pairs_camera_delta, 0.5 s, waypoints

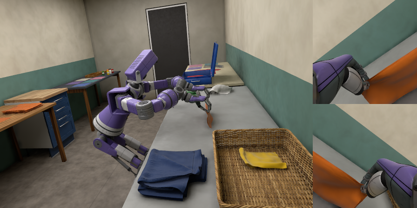R 330 41 1452, 53 84 16, 83 -46 -32, 0, tips 16 43 123, 20 58 125, 4 57 124, -13 52 121. L 379 -39 1696, 53 83 16, -83 47 32, 0, tips 17 -43 122, 21 -57 125, 4 -57 124, -12 -54 121. Base. Camera 608, -12 -95 -28

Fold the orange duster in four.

R: position x=-26 y=+22 z=+13 rotation rx=+0.1 ry=+0.0 rz=-0.1 thumb thumb_x=+1 thumb_y=+11 thumb_z=-4 index index_x=+0 index_y=-10 index_z=-3 middle middle_x=+0 middle_y=-3 middle_z=-1 ring ring_x=+0 ring_y=+0 ring_z=+0 | L: position x=-25 y=+22 z=+13 rotation rx=+0.0 ry=+0.0 rz=+0.0 grip=+1 thumb thumb_x=+1 thumb_y=-10 thumb_z=-4 index index_x=+0 index_y=+8 index_z=-3 middle middle_x=+0 middle_y=+2 middle_z=-1 ring ring_x=+0 ring_y=+0 ring_z=+0 | base forward=+0 left=+0 turn_left=+0.0
